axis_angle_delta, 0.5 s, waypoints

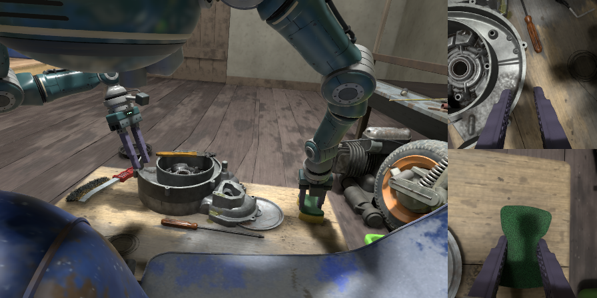R 326 -404 113, 37 -9 -92, 0 -99 10, 37. L 242 60 231, -8 -35 -93, -98 22 0, 30. Camera -401 -242 568, 91 12 -39, 16 -99 6

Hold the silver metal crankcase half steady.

right position: -0.1 0.1 -0.1; gripper: 2.6
left position: -1.2 -2.8 -1.0; rotation: 0.18 -0.08 -0.98 6.3
